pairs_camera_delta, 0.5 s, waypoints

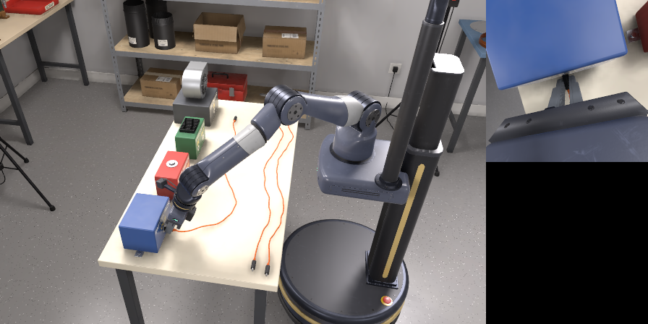R -227 202 1334, -42 67 61, 17 -61 78, 11. Camera 1824, 1 -79 -62

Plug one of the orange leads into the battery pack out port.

position x=+2 y=+1 z=+0 rotation rx=+0.0 ry=-0.1 rz=+0.1 grip=+18
